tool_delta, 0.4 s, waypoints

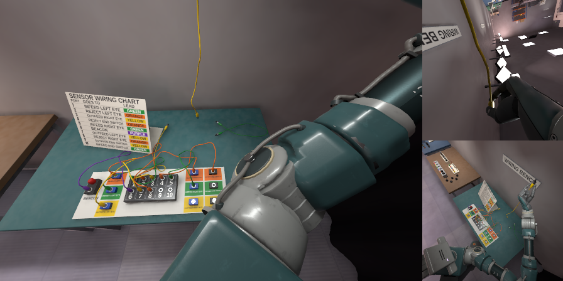R -33 -105 554, -26 -65 71, -95 3 -32, 2, tips 14 36 124, 16 60 125, 7 45 63, -10 43 56, -22 42 50. Base. Head -53 55. Camera 706, 0 82 57, 100 0 0

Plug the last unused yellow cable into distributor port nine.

R500500500500500500498t502512496i501489496m500500500r500499500l501500500 B500500500 E500499
